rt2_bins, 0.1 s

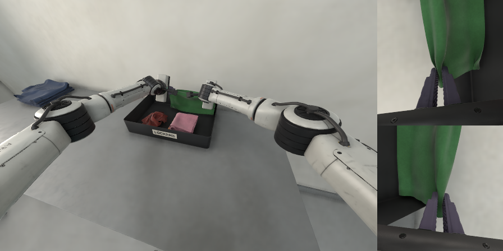R 805 -57 142, 84 -14 -52, 52 -9 85, 11. L 845 175 142, 84 -15 -52, -52 9 -85, 10. Base. Head 6 43. Camera 153 8 512, 73 7 -68, 10 -100 0

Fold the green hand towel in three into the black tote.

0 124 128 125 128 131 128 244 124 129 126 128 131 128 243 128 128 128 128 128
